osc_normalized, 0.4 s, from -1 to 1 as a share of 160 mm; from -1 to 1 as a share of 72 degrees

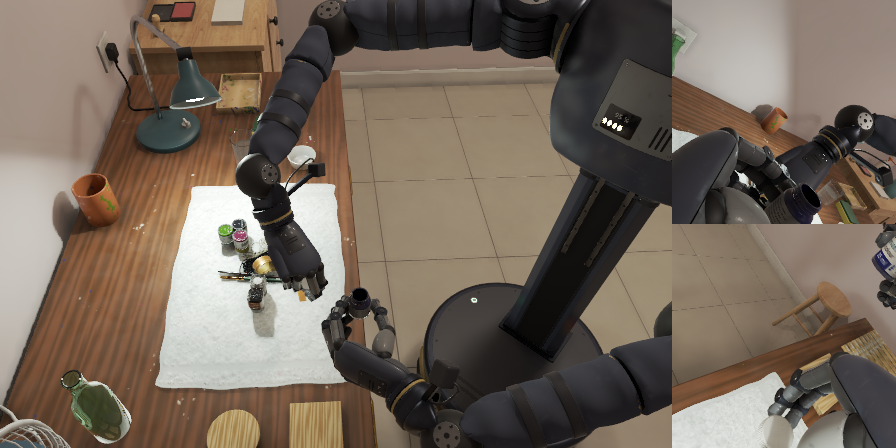R 512 -320 878, -1 0 -100, 22 97 -1, 23, tips 16 27 124, 24 65 125, 7 65 125, -10 43 56, -22 42 51. L 550 -169 1006, -74 -66 -16, -66 75 -1, 27, tips 15 -25 124, 21 -67 126, 4 -67 125, -12 -60 122, -27 -63 109. Camera 868 73 1653, -48 -44 -76, -67 74 0

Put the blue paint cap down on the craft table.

[0.001, 0.021, -0.465, -0.002, -0.003, -0.174, 0.83, 0.000, 0.000, 0.000, 0.000, 0.000, 0.000, 0.000, 0.000, 0.000, 0.000, 0.000, 0.000, 0.000, 0.000, 0.000, 0.001, 0.002, 0.001, 0.000, 0.000, 0.000, 0.76, 0.000, 0.000, 0.000, 0.000, 0.000, 0.000, 0.000, 0.000, 0.000, 0.000, 0.000, 0.000, 0.000, 0.000, 0.000]
